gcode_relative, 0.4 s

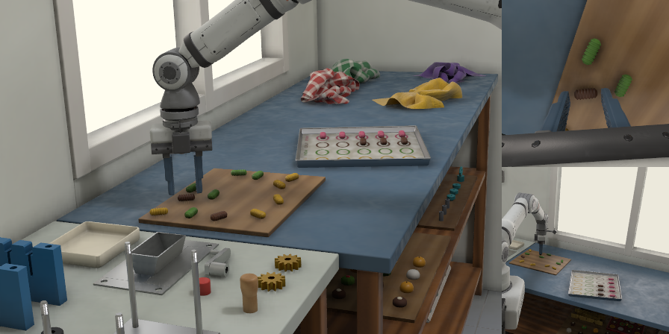R 749 -166 36, 0 0 -100, -100 -7 0, 41. Base. Camera 609 1238 490, 1 -96 -29, -100 0 -5

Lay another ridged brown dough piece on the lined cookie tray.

G91 G1 X0.1 Y-0.4 Z-10.3
